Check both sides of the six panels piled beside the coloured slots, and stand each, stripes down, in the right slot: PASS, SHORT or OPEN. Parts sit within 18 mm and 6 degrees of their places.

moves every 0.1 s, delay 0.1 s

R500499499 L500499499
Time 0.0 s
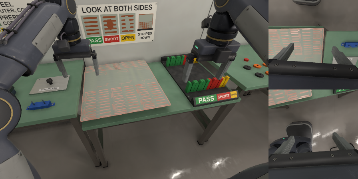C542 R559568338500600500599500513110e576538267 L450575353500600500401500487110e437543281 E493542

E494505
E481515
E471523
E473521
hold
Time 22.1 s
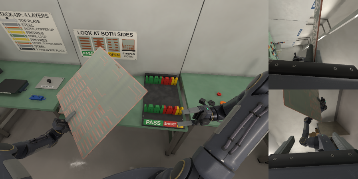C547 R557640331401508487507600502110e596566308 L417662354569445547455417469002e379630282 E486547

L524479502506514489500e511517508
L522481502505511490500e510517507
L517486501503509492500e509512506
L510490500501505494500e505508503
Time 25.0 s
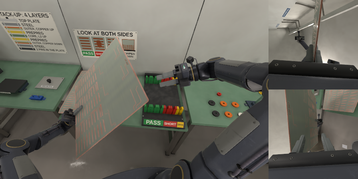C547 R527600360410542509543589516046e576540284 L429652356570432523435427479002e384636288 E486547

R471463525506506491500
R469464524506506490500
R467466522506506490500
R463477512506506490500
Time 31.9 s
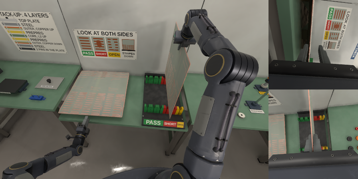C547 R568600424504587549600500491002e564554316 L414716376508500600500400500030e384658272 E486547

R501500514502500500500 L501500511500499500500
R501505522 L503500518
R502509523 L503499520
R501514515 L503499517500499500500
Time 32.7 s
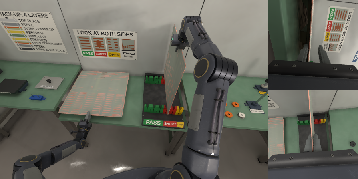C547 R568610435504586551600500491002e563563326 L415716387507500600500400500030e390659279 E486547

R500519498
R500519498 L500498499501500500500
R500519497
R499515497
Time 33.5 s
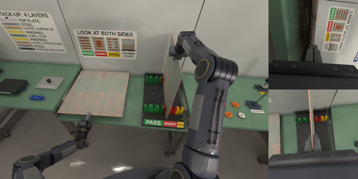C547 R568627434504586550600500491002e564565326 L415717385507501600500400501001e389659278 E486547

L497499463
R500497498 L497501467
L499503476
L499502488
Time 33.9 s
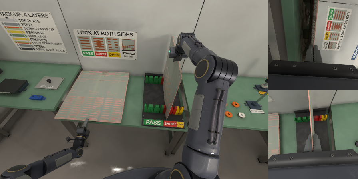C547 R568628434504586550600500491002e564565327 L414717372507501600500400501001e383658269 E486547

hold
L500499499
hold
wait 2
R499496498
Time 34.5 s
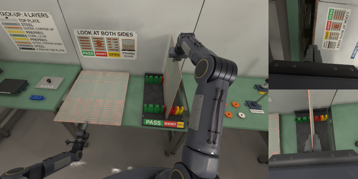C547 R568628434504586550600500491002e564565327 L414718369507500600500400500001e383659267 E486547

hold
L500498499
hold
hold
R500498499501500500522 L500498499501500500521
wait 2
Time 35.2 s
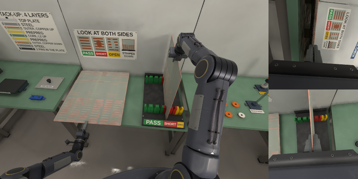C547 R568628434504586550600500491002e564565327 L414718369507500600500400500001e383659267 E486547

hold
hold
hold
R500496497 L501500504
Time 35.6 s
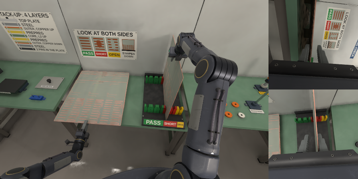C547 R568628435504586551600500491024e564565327 L414718370507500600500400500022e383659268 E486547

R500488495 L501499512
R500479492 L501499522
R499471490 L502499530
R498466486 L503499531
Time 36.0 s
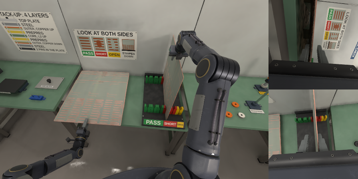C547 R568624433504586551600500491024e564563325 L414718375507500600500400500022e385659271 E486547

R498462482499499502500 L502499525
R497465475498498506500 L501499515499500500478
R495472469497496510500 L500499506
R494479465496495512500
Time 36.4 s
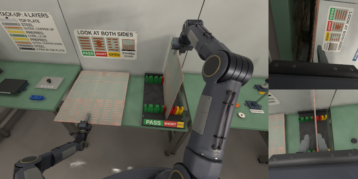C547 R567608425499587550600506493024e567554315 L415718386507500600500400500022e390660279 E486547

R493484464496494513500
R493489464495494514500
R493492465495494514500
R493494466496495514500
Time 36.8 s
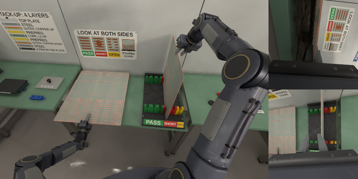C547 R564602412481588544598522500024e572549307 L415719386507501600500400501001e390660279 E486547

R493495466496495514500
R494495467496494513500 L500497499502500500500
R494496467495494514500 L501496498505500500500
R494497467495494514500 L506493495506500500500e504508496
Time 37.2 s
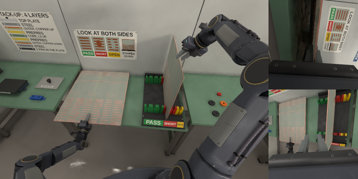C547 R562600398461584537591540505024e577546298 L415719386507500600500400500002e390660279 E486547

R495497467496495514500 L515489491e501508492
R495497467496495513500 L521481487506500499500
R495499466496494514500 L524469483507500499500
R494500467495494514500 L517455480510501499500
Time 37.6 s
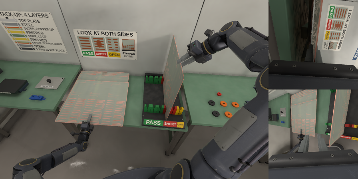C547 R559599385442577528581558509024e580544291 L420716383507500600500400500002e389661276 E486547

R495500468495494514500 L510447478512502499500
R495501468496494513500 L501446476513506498500
R496502467496494514500 L492448473514510498500e477474482
R497503468496495513540 L485456473515514498500
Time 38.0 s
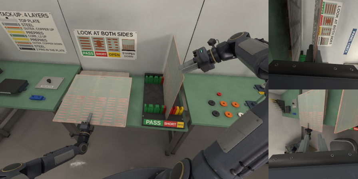C547 R557600370424563517565575511024e582543286 L425695372513488598498401489002e377649267 E486547

R497505469496495513540 L482464475514514498500
R497508469496494513540 L483470479513515497500
R498510469495494514540 L482473480513516496500
R500513469495494514540 L484475483512516495500
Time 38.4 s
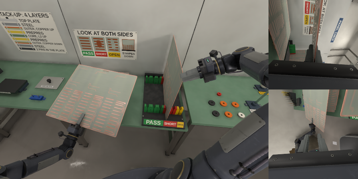C547 R556602359414550508551585511030e583543285 L419683364532475592492403477002e372640265 E486547

R501515470496494514540 L487477486511515494500
R501519470496494514540 L491476488511516493500
R502523471496494513540 L495477490511516493500
R503527472496494513537 L499477493510516493500
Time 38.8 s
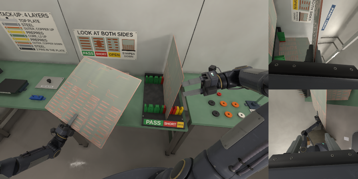C547 R556609347405532498532595508073e587546288 L413674357551462577478408468002e372634267 E486547

R503530472496495513500 L503477495509515492500
R503533474496495511500 L508477497508515491500
R502535477497496509500 L512477498507516491500
R501535483498497506500 L516477499507516491500
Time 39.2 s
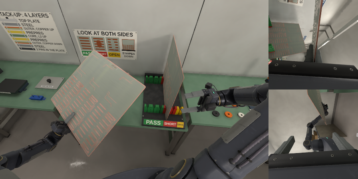C547 R557621336402514490513599504110e595554294 L414666355564450558463413467002e374633273 E486547

R501535489499498503500 L520477501507516490500
R501530494 L523478502506516490500
R500523496 L524479502505515490500
R500514497 L522481501504512490500
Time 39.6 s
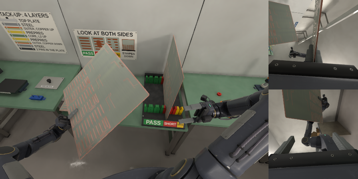C547 R557637331401507486507600503110e602566301 L423657356572439534445421473002e381635283 E486547

R500506498 L518485501503509491500
L511489500502506493500
hold
L501496499501500496500
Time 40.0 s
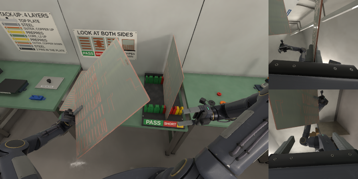C547 R557639331401508486507600503110e602567302 L429652356570433523436426479002e384636287 E486547

hold
hold
R494492504501501498460 L500497499502501497500
R488484511502502496460 Le501505499
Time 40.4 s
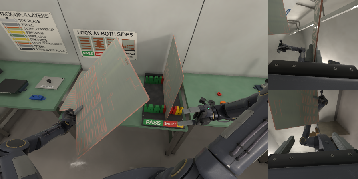C547 R557639331401508487508600503110e601566301 L430652356570432523436426479002e384636288 E486547

R481475518504504494460
R477470522504504493500
R473465524505505492500 L499497498
R473464526505505491460
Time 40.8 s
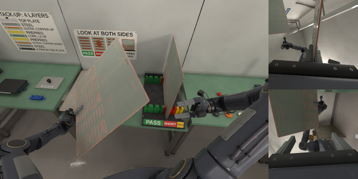C547 R549629339402517492517598507090e593555296 L430652356570432523436427479002e384637288 E486547

R472462527506505491463
R473463527506505491500
R473463527505506491500
R473463526505506491500
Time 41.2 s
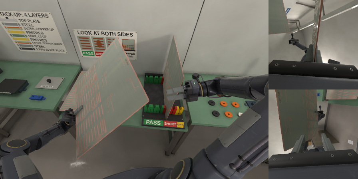C547 R539615349404530500529595513046e586547290 L430652356570432523436426479002e384637288 E486547

R473463526506505491500
R472463527506505491500
R472464526505505491500
R470463526506506491500
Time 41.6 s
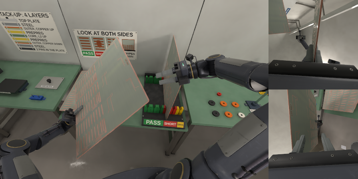C547 R525598362410543510544588517046e579541284 L430652356570432522436427479002e384637288 E486547

R470465524506506491500
R468467521506506490500
R463478512506506490500
R459492502506505491500
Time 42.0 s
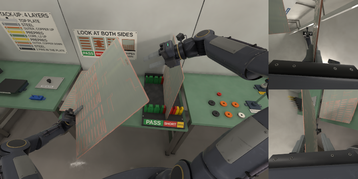C547 R512584372419554521558579520046e575539283 L430652356570432522436427479002e384637288 E486547

R459510495504503494500
R461523494502502497500
R467528495
R474523496500500500460
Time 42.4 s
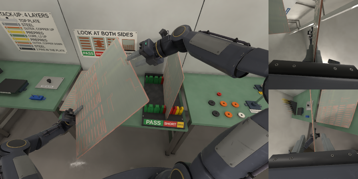C547 R497588371424559527564574521046e574539285 L430652356570432522436427479002e385637288 E486547

R480519496500500500460
R484515496500500500460
R492508498
R498502498500500500460
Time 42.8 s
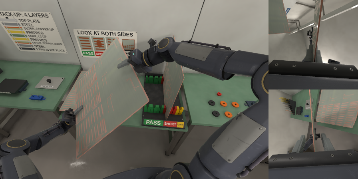C547 R487598370424559527565573521034e572540291 L430652356570432522436427479002e385637288 E486547

hold
hold
hold
hold
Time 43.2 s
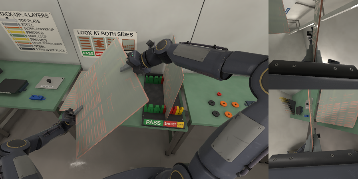C547 R486598370424559527565573521002e572540290 L430652356570432522435427479002e385637288 E486547

hold
hold
R501500499
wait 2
R501499499
hold
L500498499500500500540
L500498499500500500540
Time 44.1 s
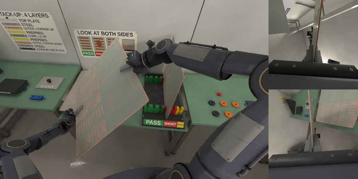C547 R487598370424559527564574521002e572540291 L429652356570432523436426479002e384636288 E486547

L501499499500500499540
L502499499500500499540
L501498499501500500540
L501498499500500500538
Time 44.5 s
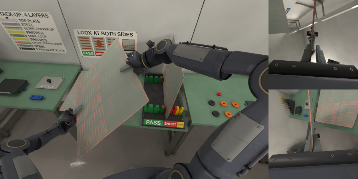C547 R487599370425560527566572521002e572540291 L430652356570432523435427479021e384636288 E486547

hold
hold
hold
R500497499500500504500
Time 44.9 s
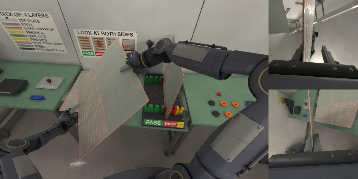C547 R487599370426561527567571521002e571540291 L430652356570432523435427479052e384636288 E486547

R501496499 L499501498500499500500
R508489501 L493507497498497502500
R516482503 L486515496496493504500e491505486
R525475506501502500500 L479522495493490506500
